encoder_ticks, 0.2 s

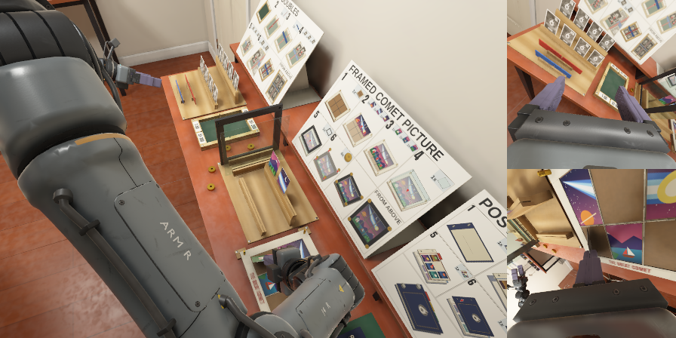R joints -14 65 -29 86 -45 19 -69, 259 -375 54, 11 64 -76, -47 -65 -60, 0. L joints -38 32 8 115 -18 -12 -128, 394 327 172, 80 -26 -53, -8 -94 34, 94. Torso joints 605. Base. Camera 19 -565 807, 43 45 -78, 71 -70 -1
1885,2791,1723,3032,1541,2264,1263,0,1617,2417,2135,3360,1838,1907,597,94,605,0,0,2048

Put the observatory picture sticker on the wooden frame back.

1921,2785,1700,3016,1512,2264,1236,0,1617,2417,2135,3360,1837,1907,598,94,605,0,0,2048
